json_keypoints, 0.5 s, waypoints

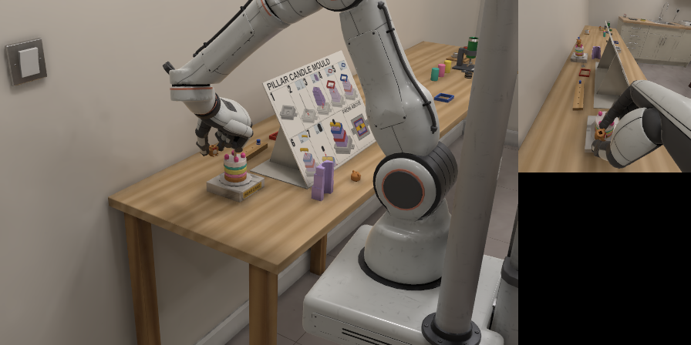R 613 -215 141, 42 -20 -89, -44 -90 0, 12, tips 21 42 177, 22 88 178, 10 63 91, -14 60 81, -31 59 74. Base. Camera -162 971 744, 43 -79 -43, -88 -48 0
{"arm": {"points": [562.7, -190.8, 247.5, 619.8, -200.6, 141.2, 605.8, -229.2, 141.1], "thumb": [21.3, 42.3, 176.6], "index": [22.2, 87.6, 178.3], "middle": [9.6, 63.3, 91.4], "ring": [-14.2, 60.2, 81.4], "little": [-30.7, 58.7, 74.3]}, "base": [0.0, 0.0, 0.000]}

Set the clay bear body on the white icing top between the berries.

{"arm": {"points": [484.3, -264.9, 268.4, 540.8, -263.0, 162.1, 537.9, -282.8, 162.1], "thumb": [22.4, 48.8, 174.8], "index": [22.4, 82.3, 176.6], "middle": [9.5, 63.2, 91.3], "ring": [-14.6, 59.8, 81.2], "little": [-29.9, 58.3, 74.7]}, "base": [0.0, 0.1, 0.000]}
